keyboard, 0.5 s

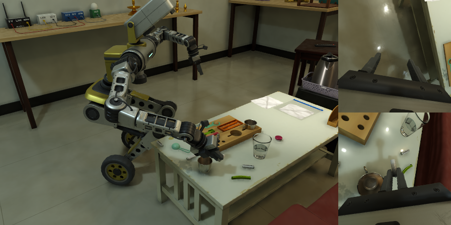R 183 700 907, 64 75 19, 75 -54 -38, 13. L 187 606 1707, 34 94 -7, 4 -8 -100, 74. Base. Camera 780, -2 47 88, 100 3 0

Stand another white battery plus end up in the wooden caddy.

R> d18 r11 w75 k35 q35 l13 x5
